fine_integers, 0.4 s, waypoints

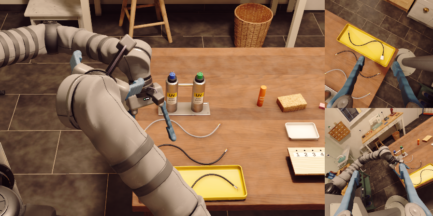R 345 -60 492, 42 76 -50, 70 -62 -36, 124. L 487 -1 138, 0 -43 -90, -99 13 -6, 90. Camera 108 -700 1059, 35 62 -70, 87 -49 1
34504,-6049,49171,-21326,-7147,-9565,12400,48672,-142,13775,18449,-21219,4763,8984

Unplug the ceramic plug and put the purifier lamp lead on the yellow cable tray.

34507,-6056,49168,-21334,-7147,-9564,12400,48933,336,15821,18039,-20580,5037,8987
